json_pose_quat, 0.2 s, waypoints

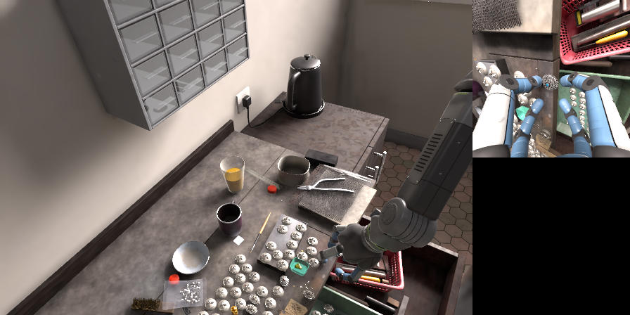R 304 -400 785, 0 -44 -90, 71 64 -31, 46, tips 0 -31 146, 31 0 146, 0 31 147, -31 0 146. Camera 744 -301 1515, -57 -49 -66, -58 81 -10
{"arm": {"position": [0.304, -0.400, 0.785], "rotation": [0.086, 0.373, 0.900, -0.207], "gripper": 0.046, "thumb": [0.000, -0.031, 0.146], "index": [0.031, 0.000, 0.146], "middle": [0.000, 0.031, 0.147], "ring": [-0.031, 0.000, 0.146]}}

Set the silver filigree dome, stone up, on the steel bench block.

{"arm": {"position": [0.301, -0.401, 0.785], "gripper": 0.038, "thumb": [0.000, -0.027, 0.146], "index": [0.027, 0.000, 0.146], "middle": [0.000, 0.026, 0.147], "ring": [-0.027, 0.000, 0.146]}}
